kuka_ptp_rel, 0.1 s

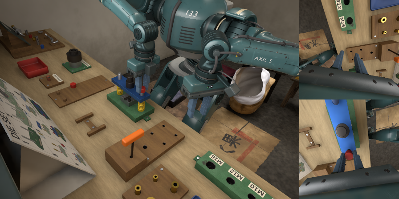R joints 112 1 -106 98 -69 73 0, 356 74 128, 0 0 -100, -100 -1 0, 24. L joints 119 75 -108 126 102 -94 -63, 343 305 165, -1 0 -100, 92 -39 -1, 32. Torso joints 352. Base. Camera 796 547 573, -57 -55 -61, -74 67 7

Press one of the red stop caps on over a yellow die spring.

R: PTP_REL {A1 -0.43, A2 -0.15, A3 -0.37, A4 -0.09, A5 -0.39, A6 -0.35, A7 0.05}
R: GRIP(0.0)
L: PTP_REL {A1 -0.05, A2 -0.06, A3 -0.02, A4 -0.13, A5 -0.01, A6 0.03, A7 -0.08}
